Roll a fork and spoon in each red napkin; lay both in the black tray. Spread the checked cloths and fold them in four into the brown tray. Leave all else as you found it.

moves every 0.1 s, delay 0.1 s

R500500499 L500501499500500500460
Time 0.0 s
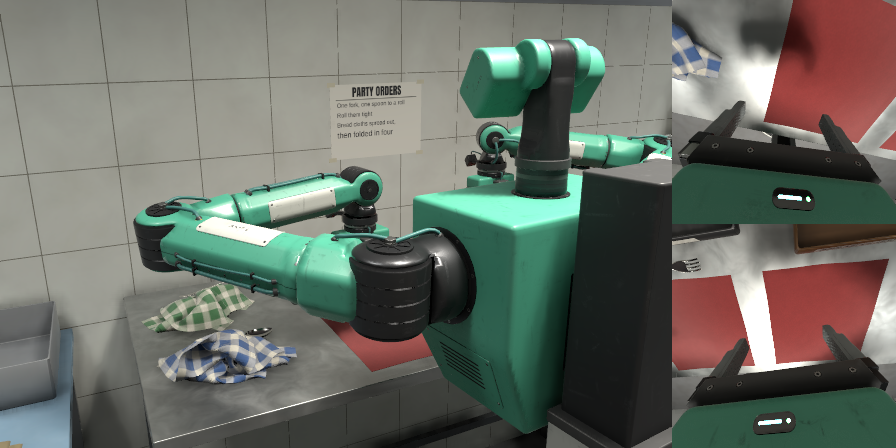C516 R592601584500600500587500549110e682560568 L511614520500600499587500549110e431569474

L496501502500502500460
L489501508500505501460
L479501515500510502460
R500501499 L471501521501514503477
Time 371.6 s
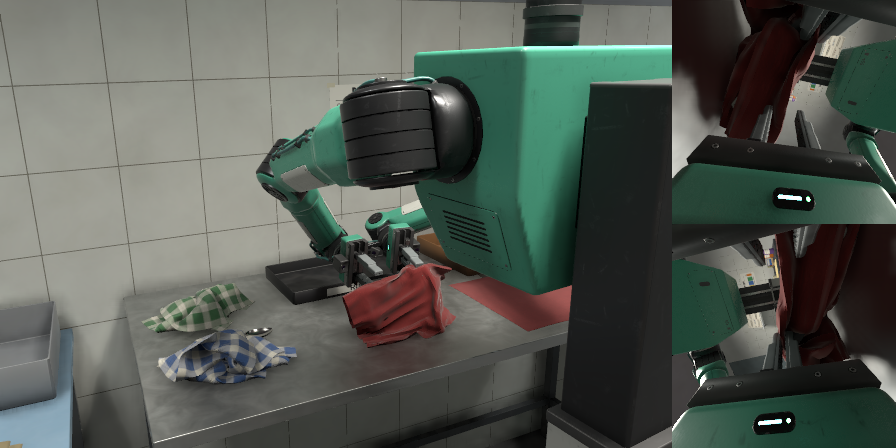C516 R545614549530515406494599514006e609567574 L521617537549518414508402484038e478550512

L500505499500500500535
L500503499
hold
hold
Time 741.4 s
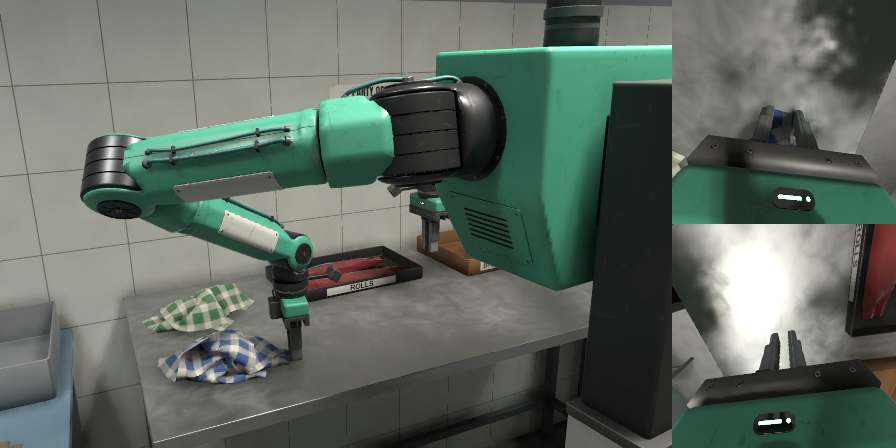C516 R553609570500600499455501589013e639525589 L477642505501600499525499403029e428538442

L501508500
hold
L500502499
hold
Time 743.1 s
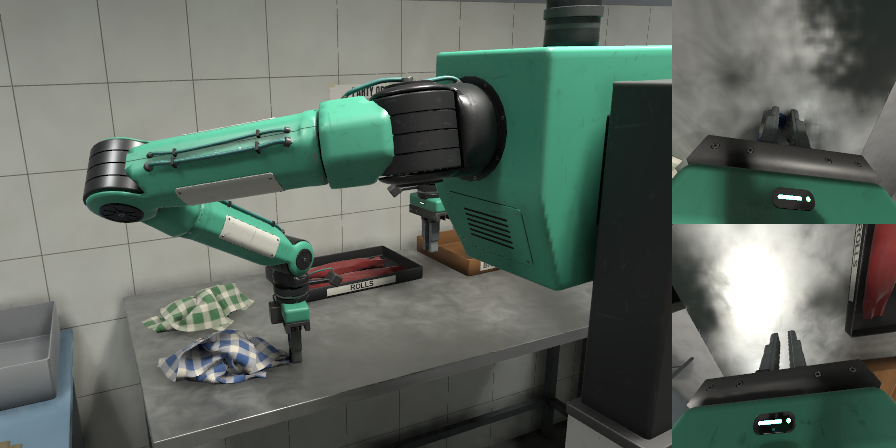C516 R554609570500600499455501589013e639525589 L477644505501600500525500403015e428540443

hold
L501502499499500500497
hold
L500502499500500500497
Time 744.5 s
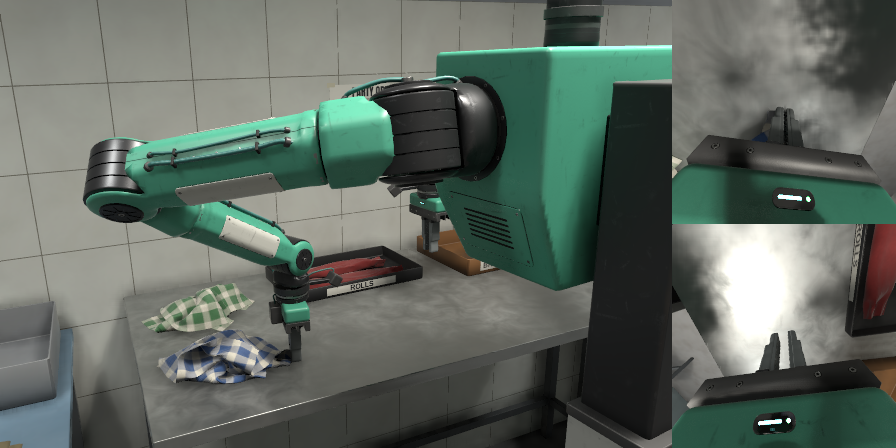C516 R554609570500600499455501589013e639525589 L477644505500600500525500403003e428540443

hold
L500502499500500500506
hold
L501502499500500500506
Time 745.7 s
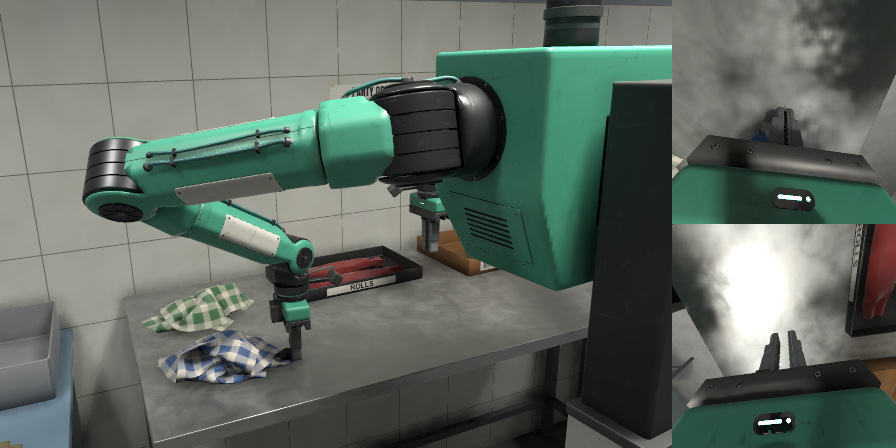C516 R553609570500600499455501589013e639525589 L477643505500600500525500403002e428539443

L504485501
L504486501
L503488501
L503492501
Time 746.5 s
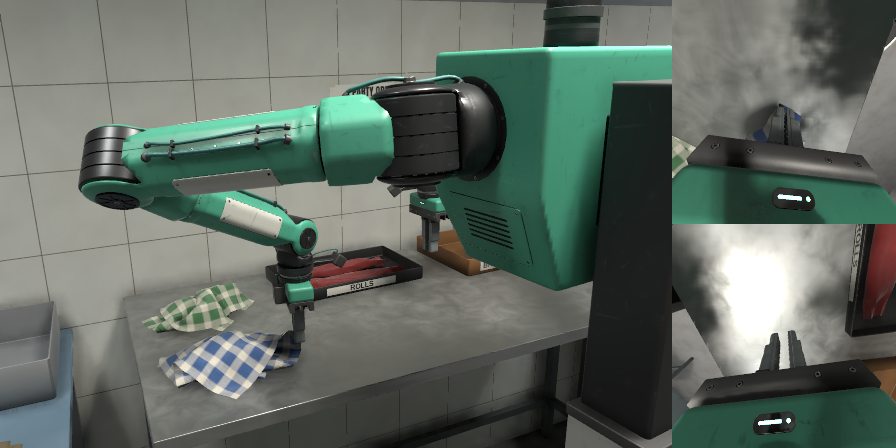C516 R554609570500600499455501589013e639525589 L479635506500600500525500403002e427535443

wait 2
R500500498499500502527 L501493500500499498500
R500499497498500504500 L501484500501499497500
R500497496496500507500 L501473501502499495500
R500496495495499508500 L501466501502498494500
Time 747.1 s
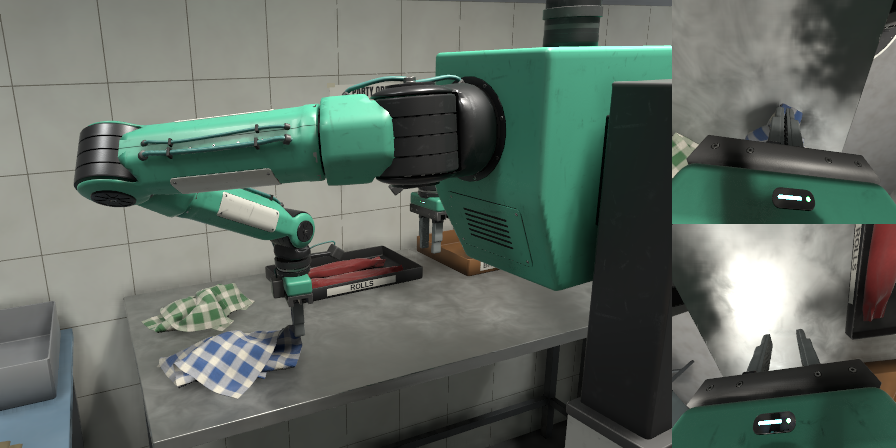C516 R553609569496600497455501589040e641526589 L479630506504600501526500403002e427534441

R500497494495499509500 L501464501502498494500
R500497494495500510500 L501464502502498493500e499485483
R500496495495500510500 L501464502502498493500e499484483
R500496495495499509500 L501463502502497493500
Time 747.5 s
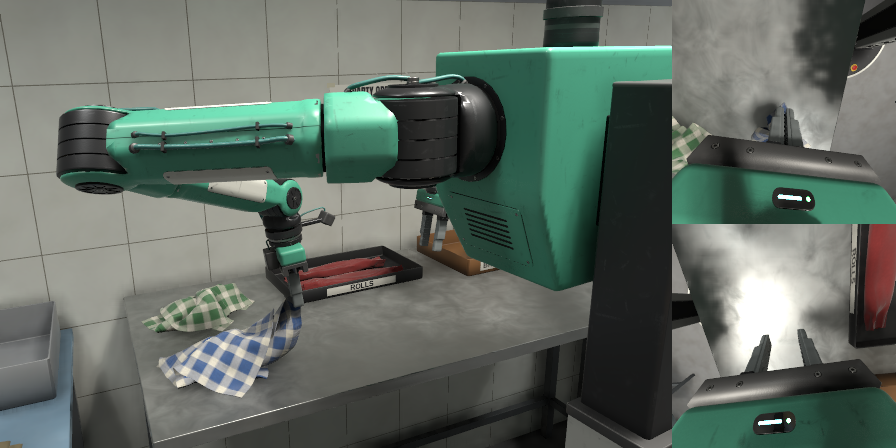C516 R553607567482598490454501589040e649528588 L479614507514599504529500404002e426527432

R500496495494500509500 L501464501502497493500
R500496494494500510500 L501464501502498493500
R500496494495499510500 L502464502502498493500
R500495495495499509500e515502496 L503464504503498493500
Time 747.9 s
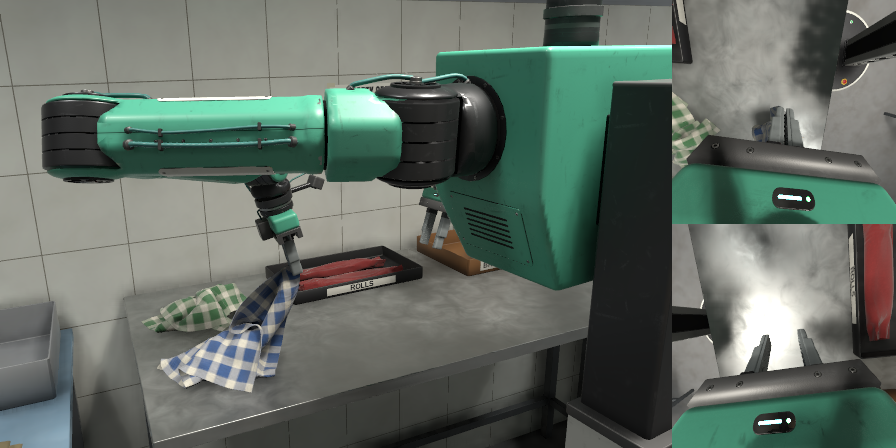C516 R552605565469593482453501588040e658531586 L479597508524597508533500405002e426523424

R500496495495500509500 L503464504504497492500
R499496495495500510500 L503463504504497491500
R500495494494500510500 L504463505504497491500
R500494495494499509500 L504463506504498491500e502491492
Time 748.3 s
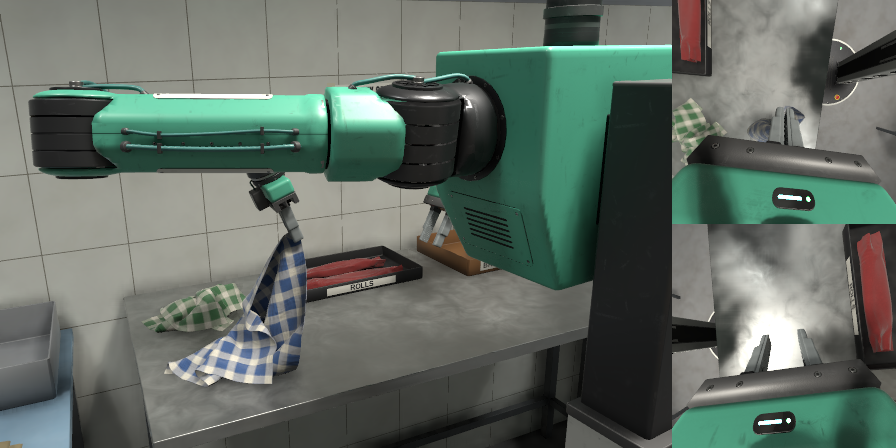C516 R552603563456586475453501588040e665533584 L480581511535592515537501407002e426520417

R500495494495499509500 L504463505504498491500
R500495495495500510500 L504462505504497491500
R500495494495500510500 L504463505504497490500
R501495495495500510500 L504463505505497490500
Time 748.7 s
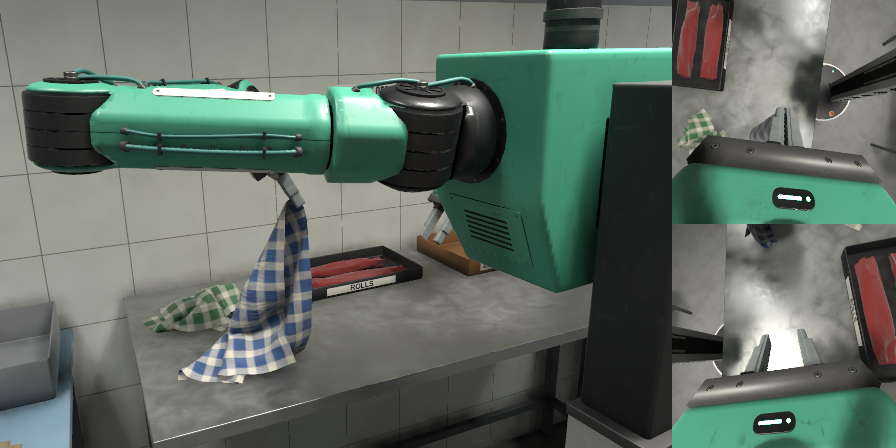C516 R552600561445577469452501588040e672537581 L482564513547586522541501409002e427518413

R500495495495499509500e512506494 L504463505505497491500
R500495495494499509500e511506494 L504462505504497491500
R500494495494500510500 L504463505504497491500
R501495495495500510500 L504463505504497491500
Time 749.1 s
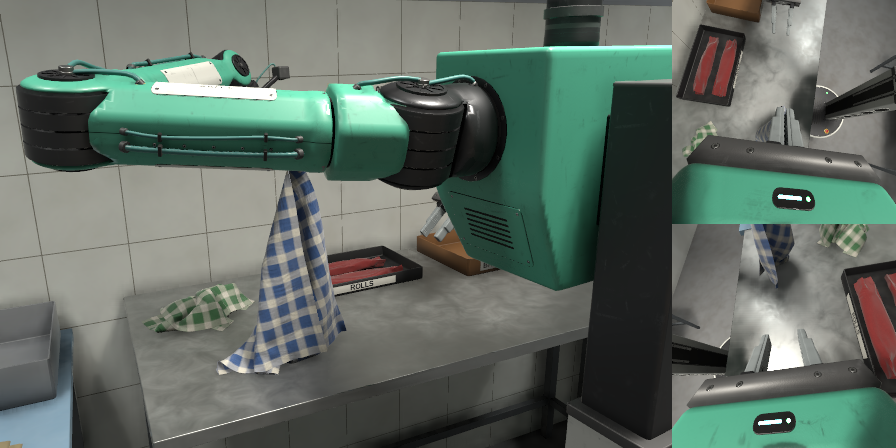C516 R552598559435566463451501587040e677540579 L483548516557577529545501411002e427516411

R501494495495499510500 L504462505504498491500
R501494495495499509500 L503464505504498491500
R500496496496500507500 L503471504504498493500
R500497497497500505500 L502479502503498495500
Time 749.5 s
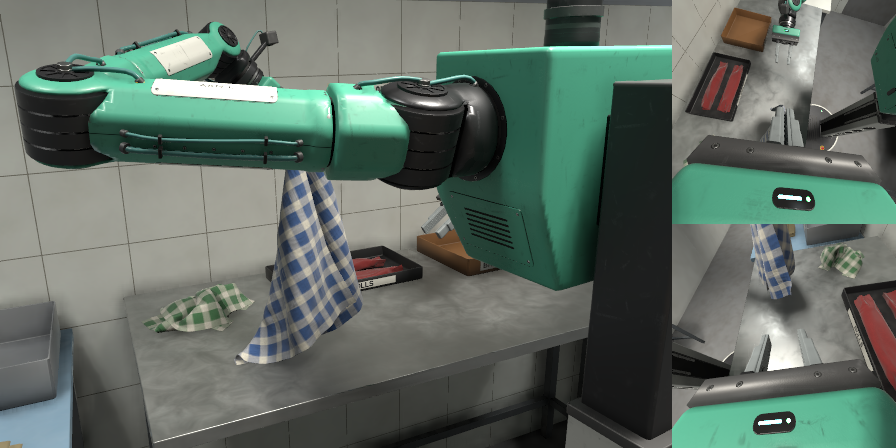C516 R552595558428555458450500587040e682545575 L484533518564568535547500412002e428515410

R501498498498500503500 L502489500502499497500
R501500498 L501497499
hold
hold
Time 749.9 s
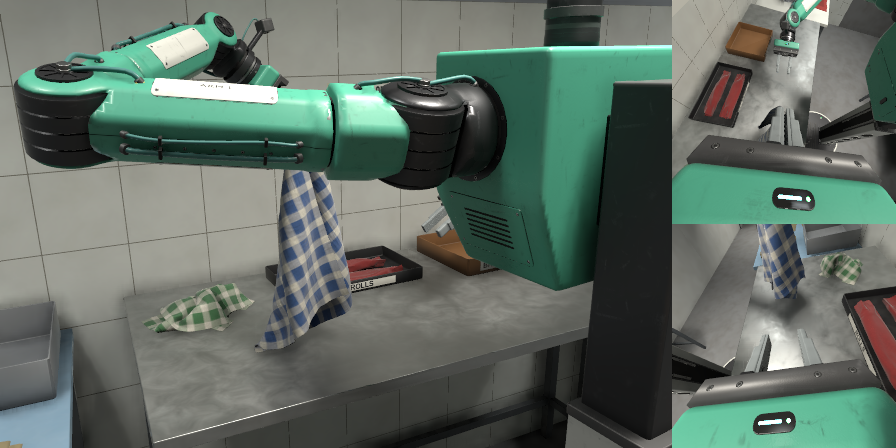C516 R552594557425550457450500587040e683547574 L485527519567564538549500413002e428515410

hold
hold
L501501499
R501501498
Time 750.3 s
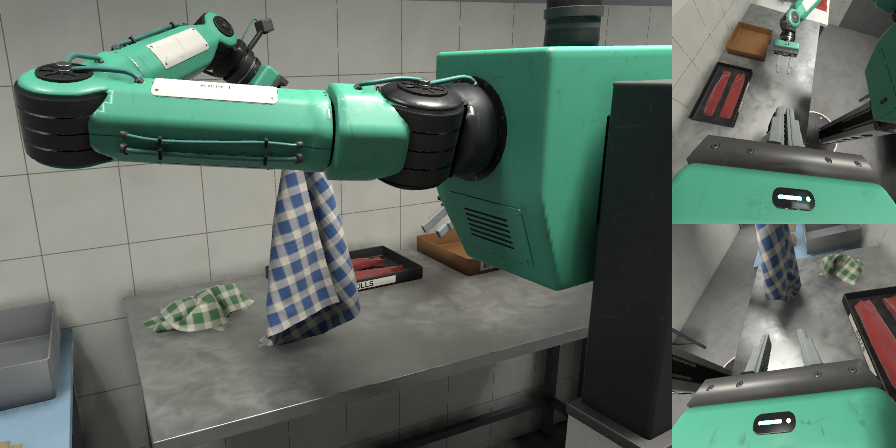C516 R552594557425550457450501587040e683547574 L485527519567564538549500413002e428515410

L501501499
hold
hold
hold
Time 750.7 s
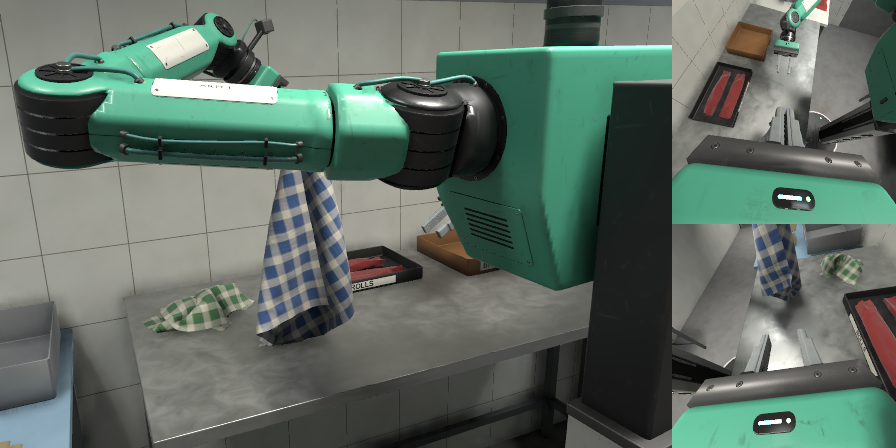C516 R552594557425550457450501587040e683547574 L485527519567564538549500413002e428515410

hold
hold
hold
hold
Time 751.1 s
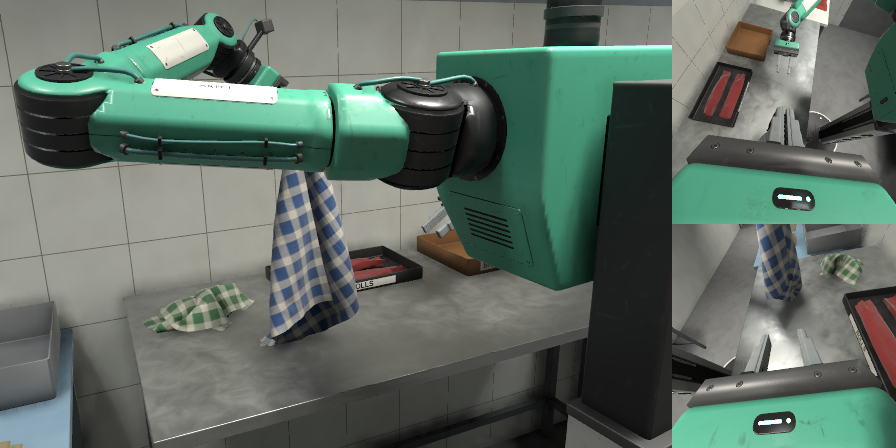C516 R552594557425550457450501587040e683547574 L485527519567564538549500413002e428515410

hold
hold
hold
hold
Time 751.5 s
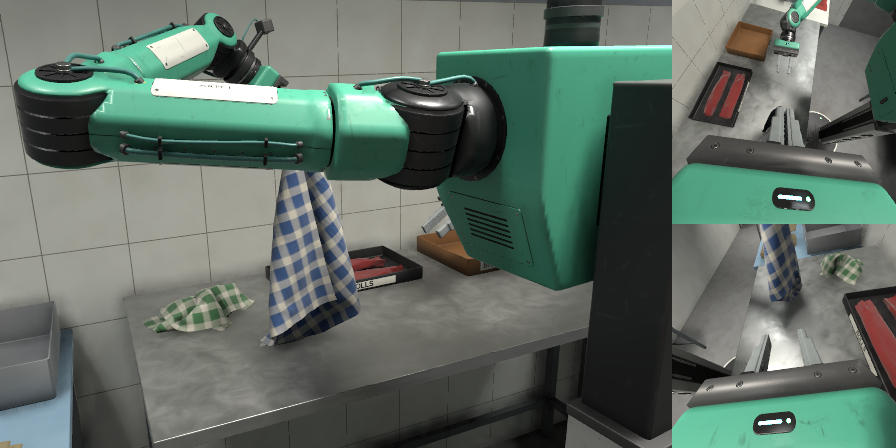C516 R552594557425550457450501587040e683547574 L485527519567564538549500413002e428515410

hold
hold
hold
hold
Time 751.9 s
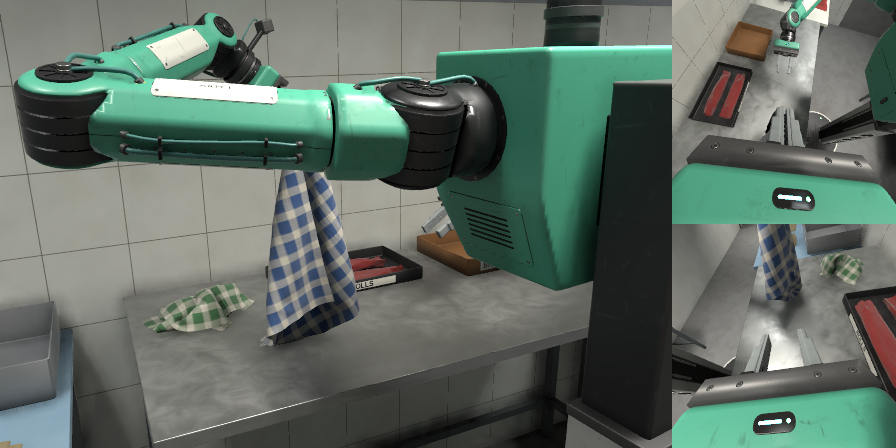C516 R552594557425550457450501587040e683547574 L485527519567564538549500413002e428515410

hold
hold
hold
hold
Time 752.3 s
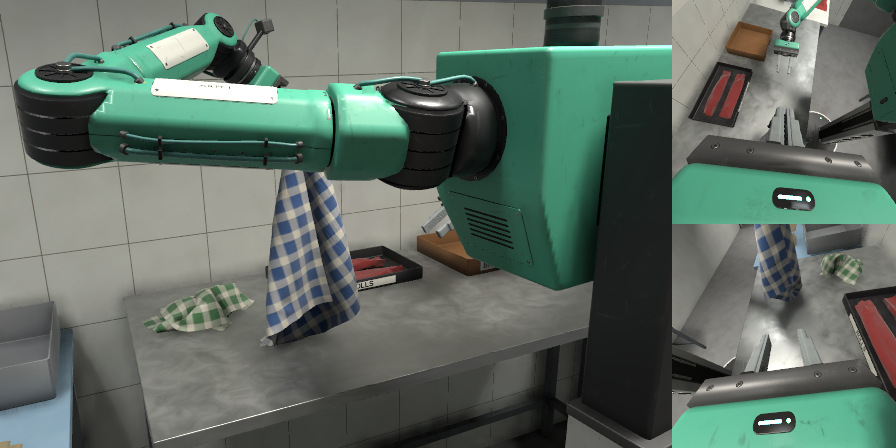C516 R552594557425550457450501587040e683547574 L485527519567564538549500413002e428515410

hold
hold
hold
hold
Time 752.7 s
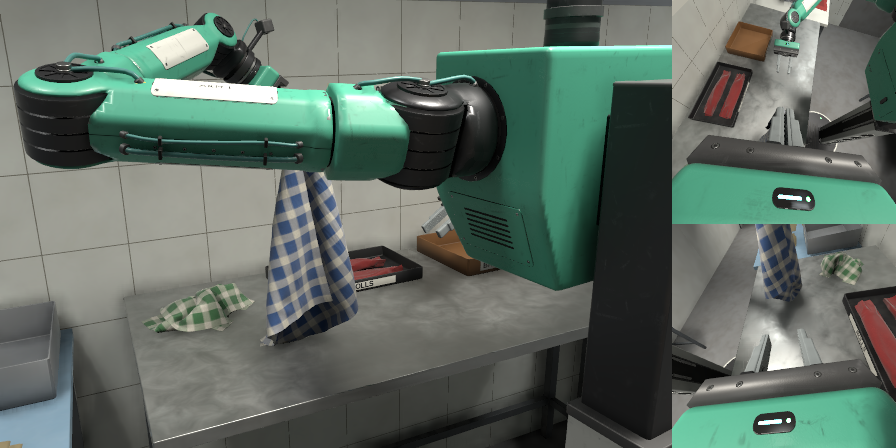C516 R552594557425550457450501587040e683547574 L485527519567564538549500413002e428515410

hold
hold
hold
hold
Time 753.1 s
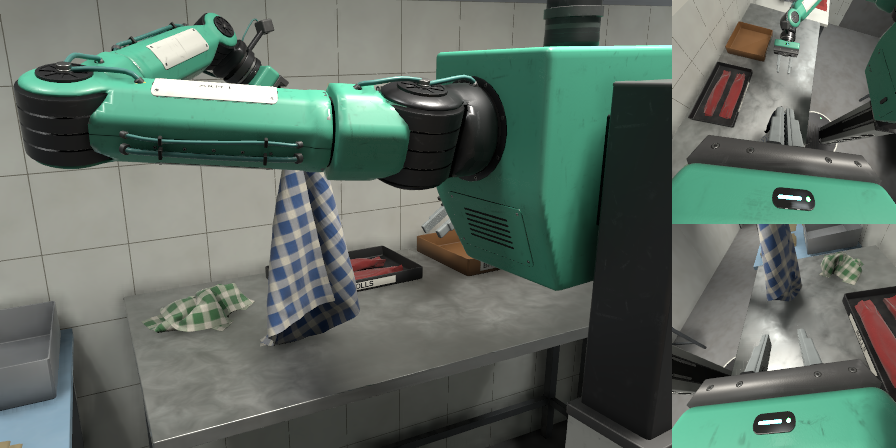C516 R552594557425550457450501587040e683547574 L485527519567564538549500413002e428515410

hold
hold
hold
hold
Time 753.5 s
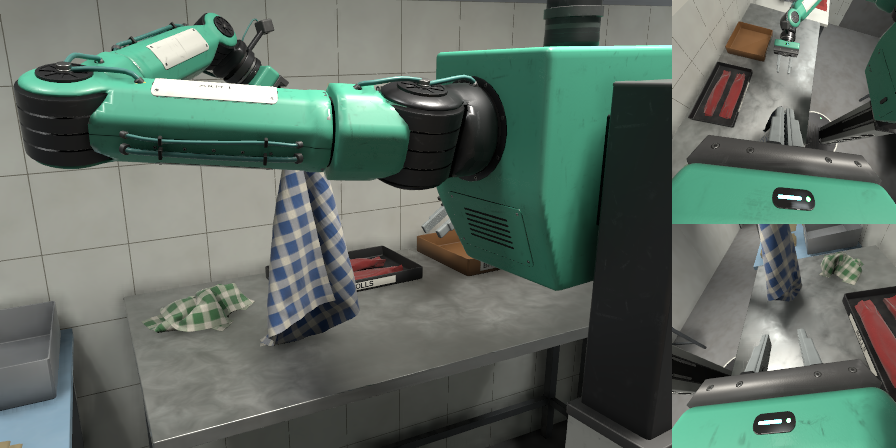C516 R552594557425550457450501587040e683547574 L485527519567564538549500413002e428515410

hold
hold
hold
hold
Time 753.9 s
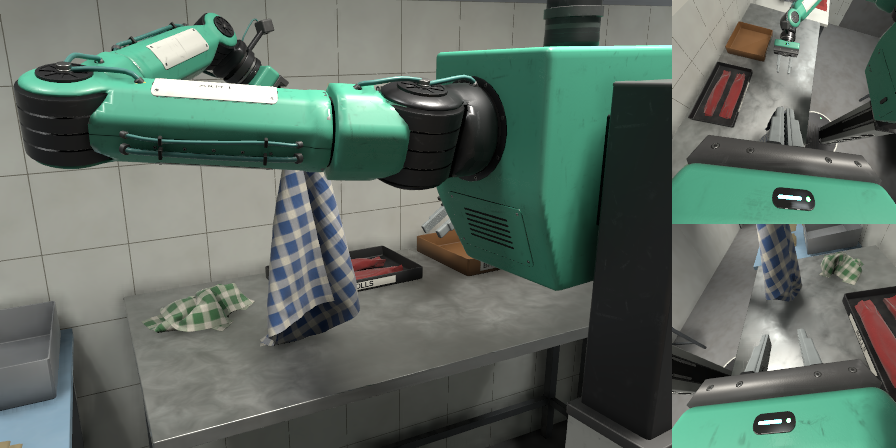C516 R552594557425550457450501587040e683547574 L485527519567564538549500413002e428515410

hold
hold
hold
hold
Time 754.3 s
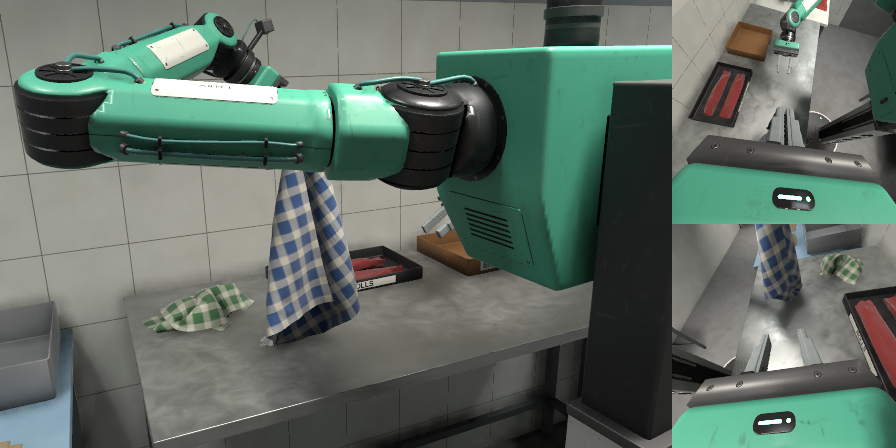C516 R552594557425550457450501587040e683547574 L485527519567564538549500413002e428515410

hold
hold
hold
hold
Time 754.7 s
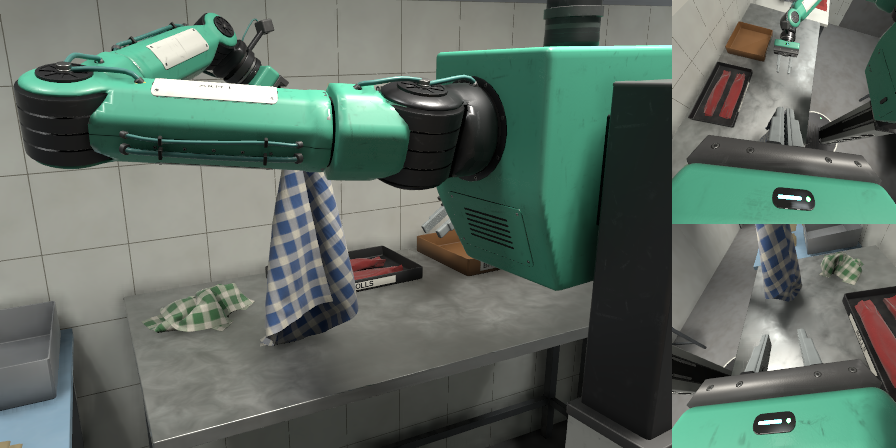C516 R552594557425550457450501587040e683547574 L485527519567564538549500413002e428515410

hold
hold
hold
hold
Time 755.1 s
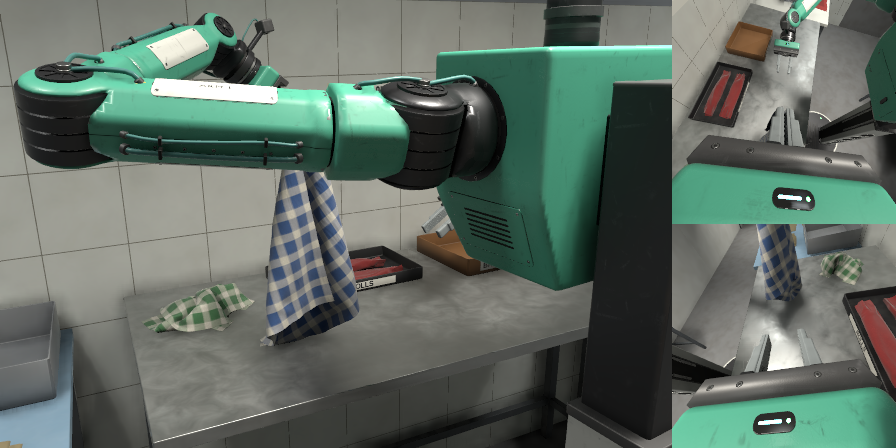C516 R552594557425550457450501587040e683547574 L485527519567564538549500413002e428515410

hold
hold
hold
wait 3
R494502499500496500496
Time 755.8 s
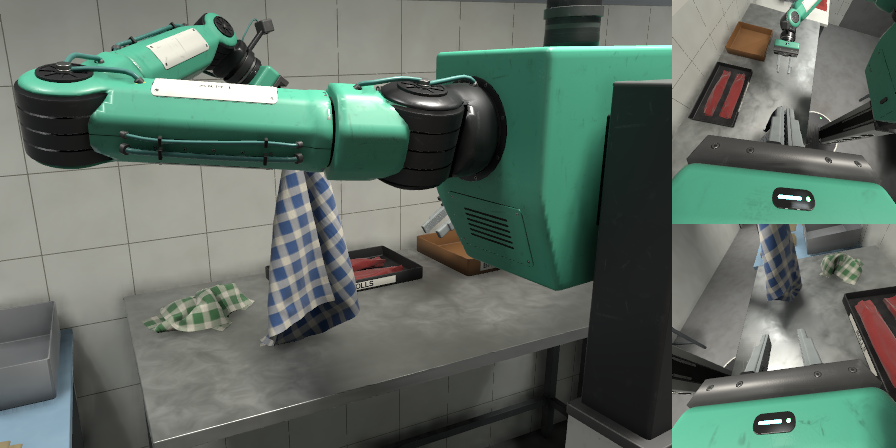C516 R552594557425550457450501587040e683547574 L485527519567564538549500413002e428515410

R487503498500492500500
R478505497501488500500
R473506496501485500500e458510515
R471506496501484500500e452509515
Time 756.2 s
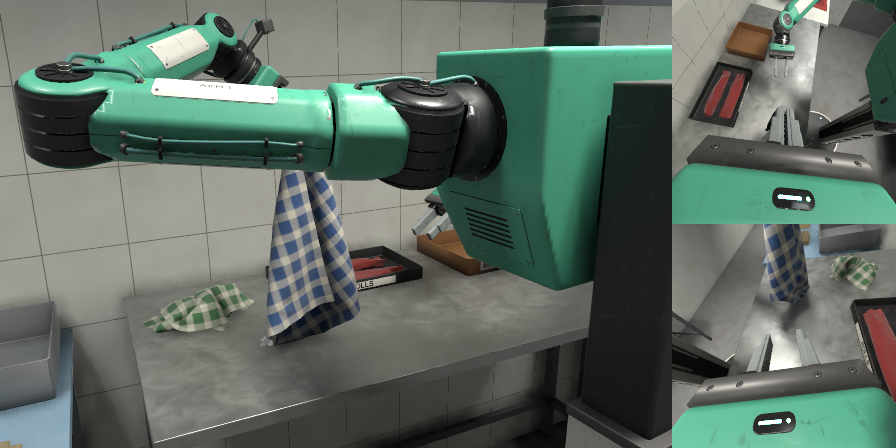C516 R547596557430550449441500581036e675551577 L485527519567564538549500413002e428515410

R471506497501483500500e452510512
R471506497501483500500e449509510
R471505497501484500500 Le501495500
R471506497501484499500
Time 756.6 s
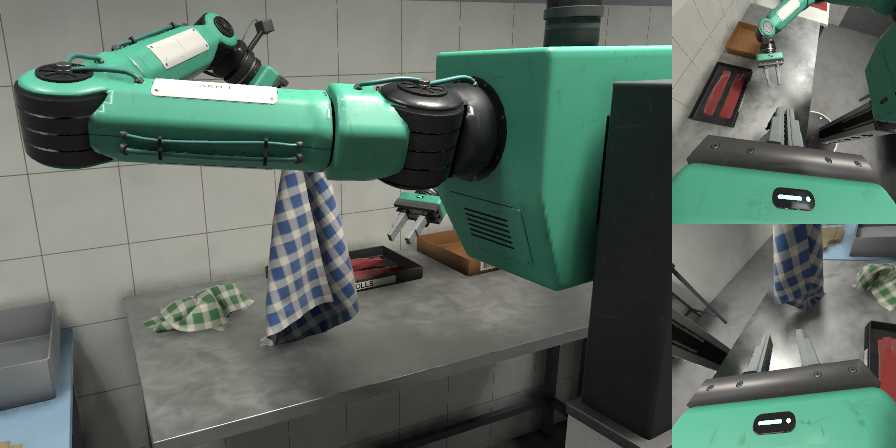C516 R532598556447551432421500561036e654555583 L485527519567564538549500413002e428515410

R471506497501484499500
R471506498501484500500
R472506498501484500500
R472506497501483500500e440497493
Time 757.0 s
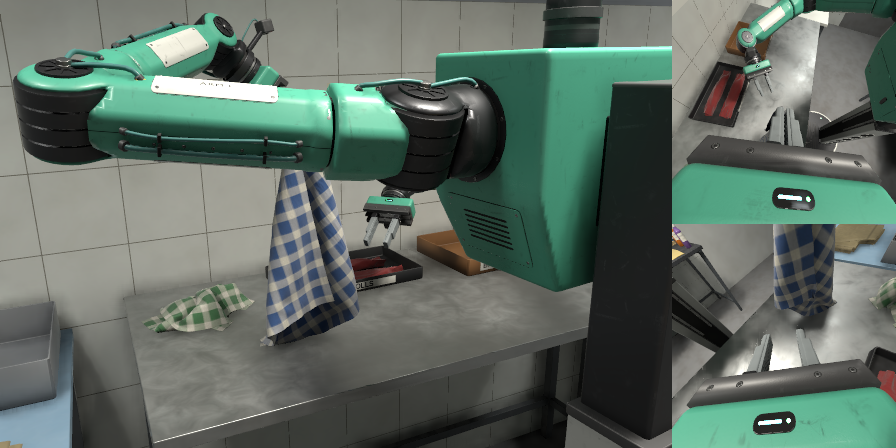C516 R519601555466552422408500540036e631558584 L484527519567564538549500413002e428514409

R472506495501483500500
R472506493501485500500
R472506489501486500500
R472506485501486500500 L502500499
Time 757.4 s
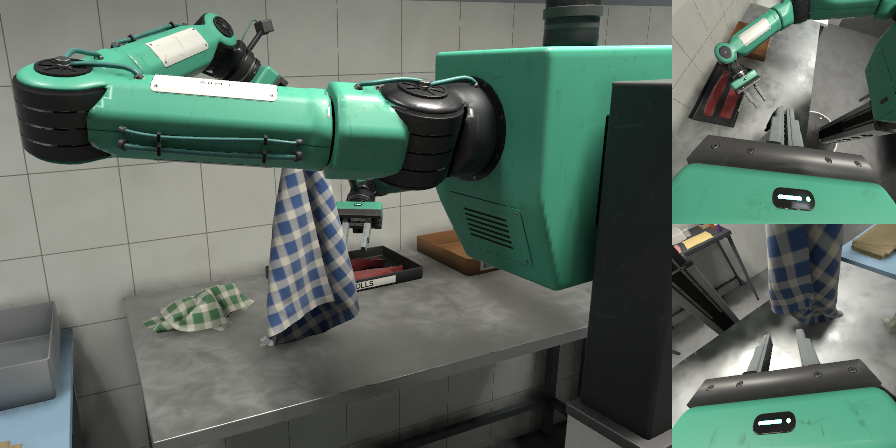C516 R506603553486553416401500516036e606557579 L484527519567564538549500413002e428513409

R472506482500486500500
R471505481500487500500e442495466
R472505481501488500500e443491462
R477504483501490500500
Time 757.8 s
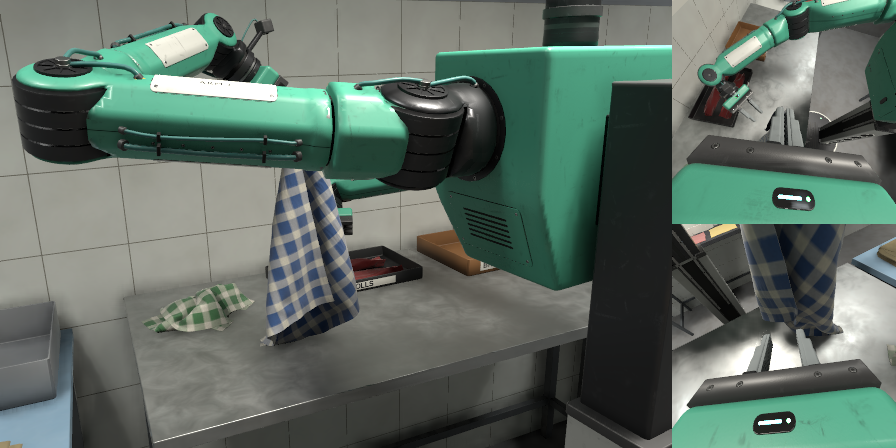C516 R493605546504552415400501496036e581557567 L484527519567564538549500413002e428513409

R485503488501492500500
R493501494
hold
R502501500500500501500
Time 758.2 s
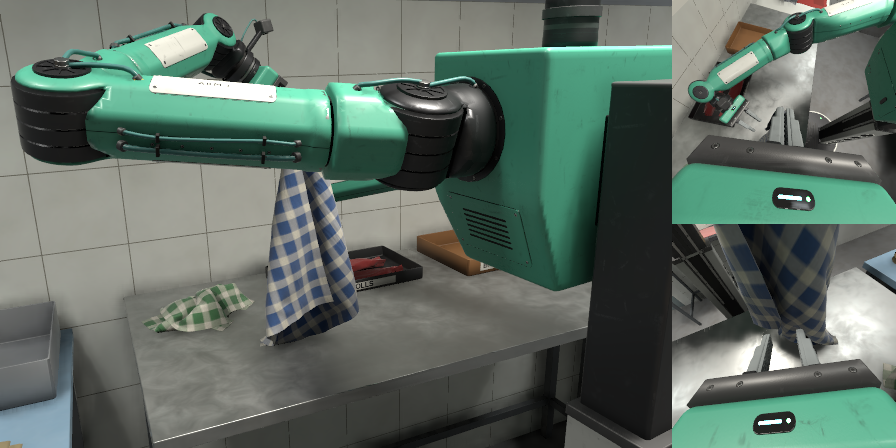C516 R487606541512553416401501486036e564554554 L484527519567564538549500413002e428513409

R502501500
hold
hold
hold
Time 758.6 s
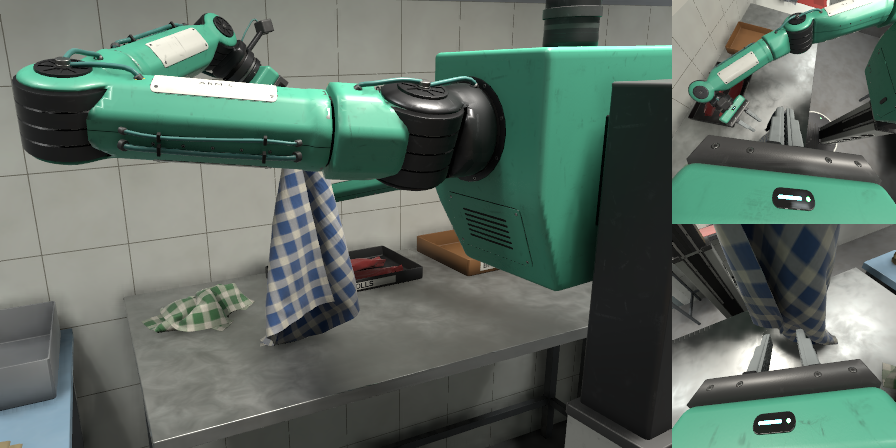C516 R487606541512553416401500486036e564554554 L484527519567564538549500413002e428513409

hold
hold
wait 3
R503504497
R505508495
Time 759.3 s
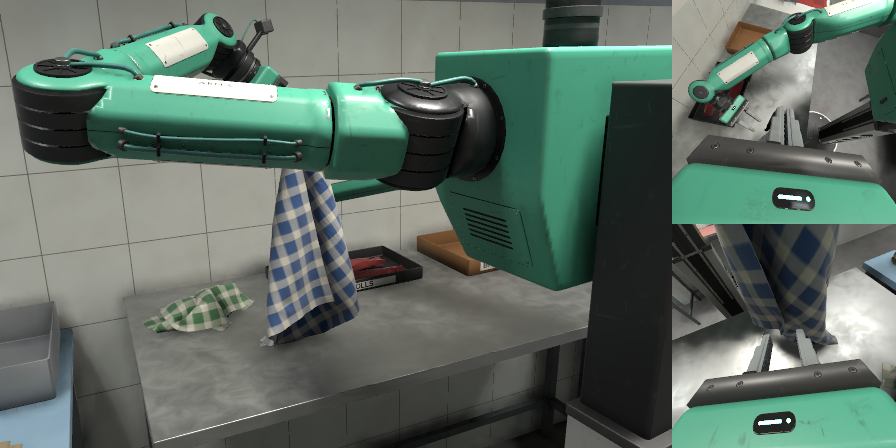C516 R487606541512553416401500486036e564554554 L484527519567564538549500413002e428513409

R507512492
R508514490
R507514487
R505512485
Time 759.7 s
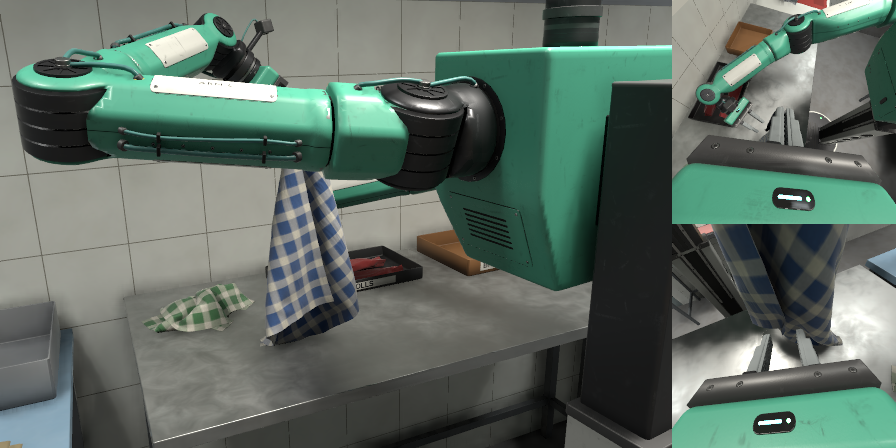C516 R489611538512553416401500486036e568558556 L484527519567564538549500413002e428513409

R504509487
R503506490
R502503495
hold
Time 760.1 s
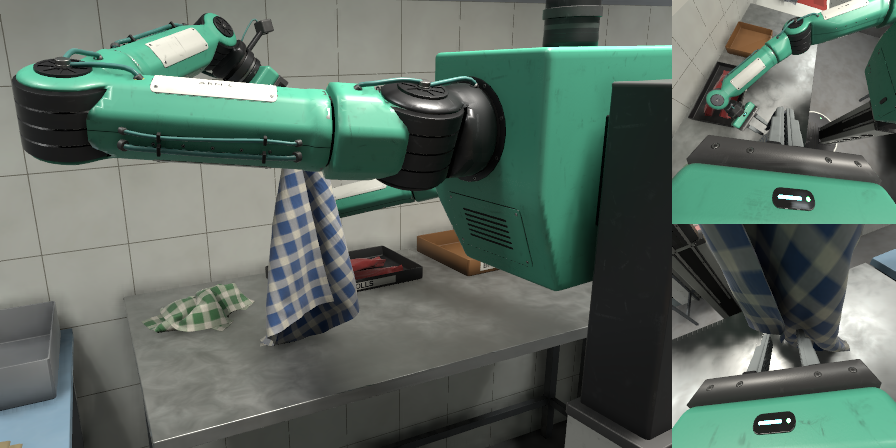C516 R490615533512553416401500486036e570561557 L484527519567564538549500413002e428513409

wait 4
R502500500
hold
hold
hold
R502500500500500500497
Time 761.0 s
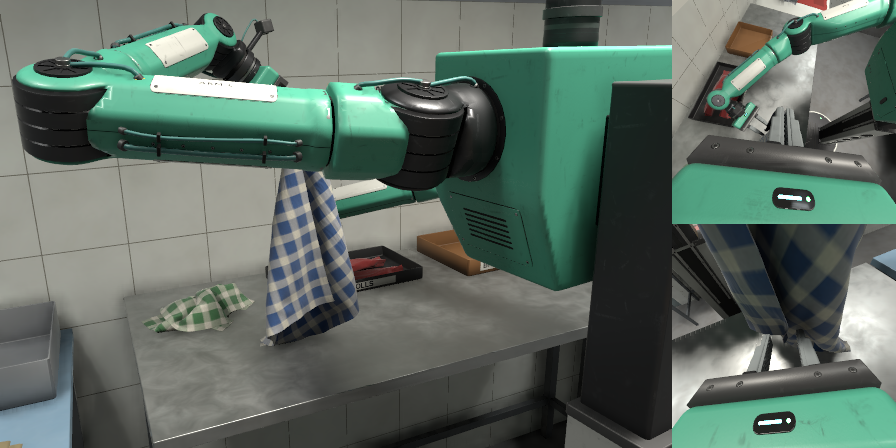C516 R490615533512553416401500486036e571561557 L484527519567564538549500413002e428513409

hold
R501500500500500500497
hold
R501501499500500500497
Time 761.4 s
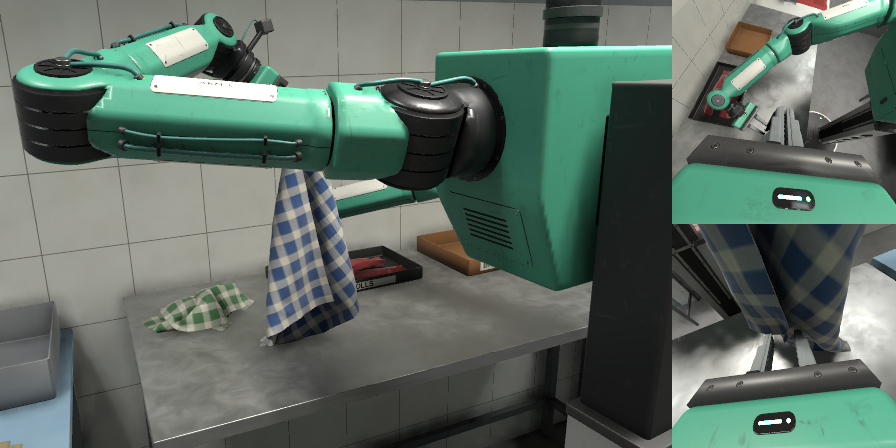C516 R490615533512553416401500486030e570561557 L484527519567564538549500413002e428513409

R502501499
R502500499500500500497
R502500500
R501500500500500500497
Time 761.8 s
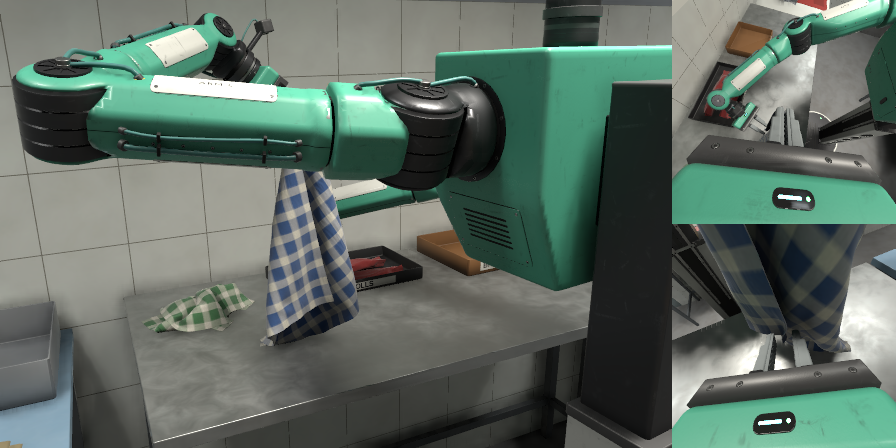C516 R490615533512553416401501486024e570561557 L484527519567564538549500413002e428513409

hold
R501500499500500500497
hold
R502500500500500500497
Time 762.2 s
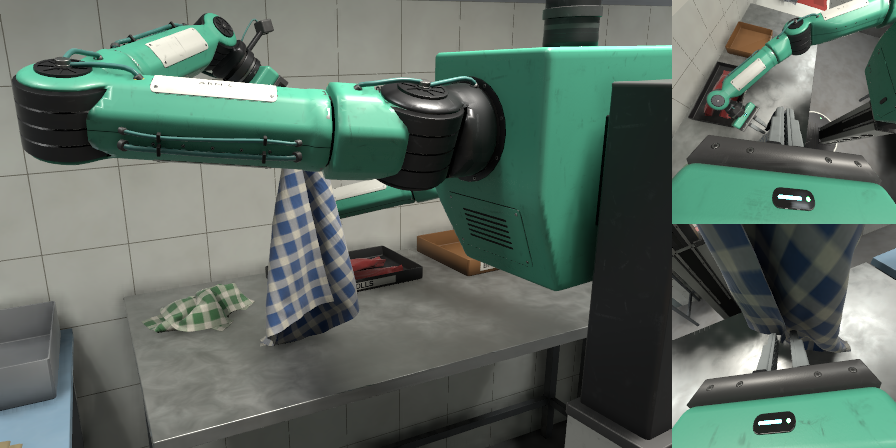C516 R490615533512553416401501486018e570561557 L484527519567564538549500413002e428513409

hold
R502501500500500501497
hold
R501500499500500500497
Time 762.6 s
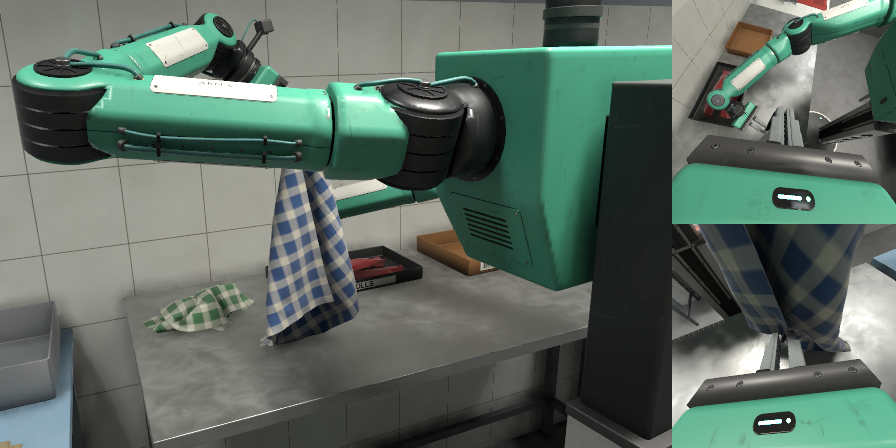C516 R490615533512553416401500486012e570561557 L484527519567564538549500413002e428513409

R501500499e498496500
R501500499500500500497
hold
hold
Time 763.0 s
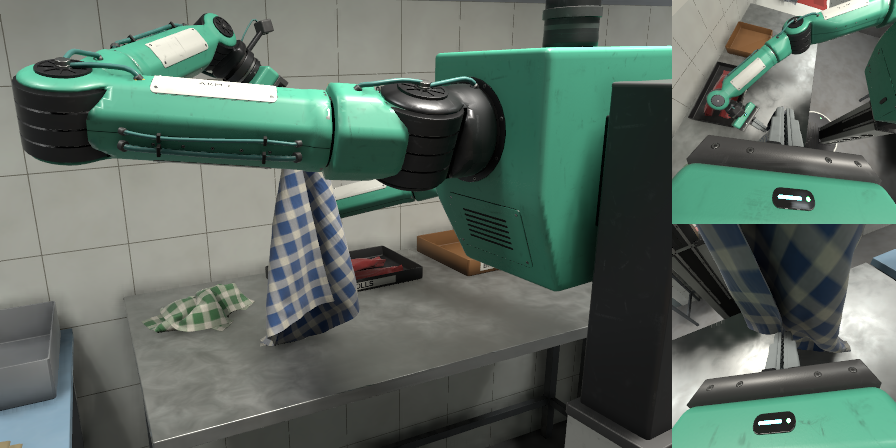C516 R490615533512553416401501486002e570560557 L484527519567564538549500413002e428513409

R502501500
R502501500500500500497
hold
hold
R501500499500500500506
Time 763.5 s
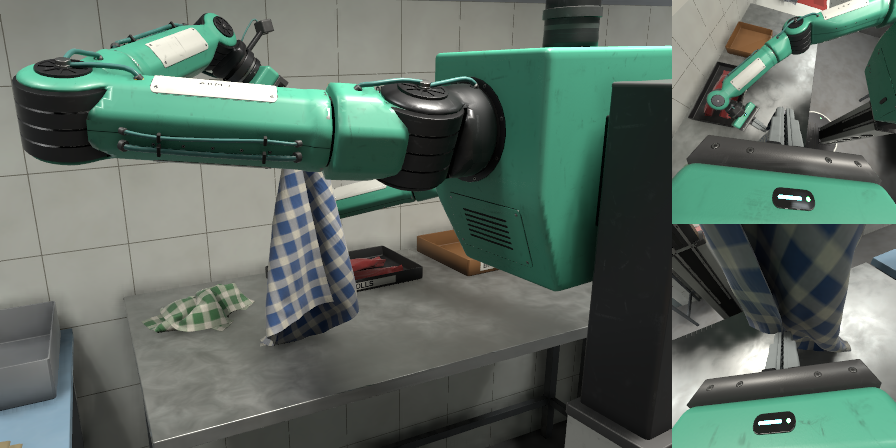C516 R490615533512553416401501486002e570560557 L484527519567564538549500413002e428513409

hold
hold
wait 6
R508497502501502500500 L502501499
R515493504501504500500 L503502499
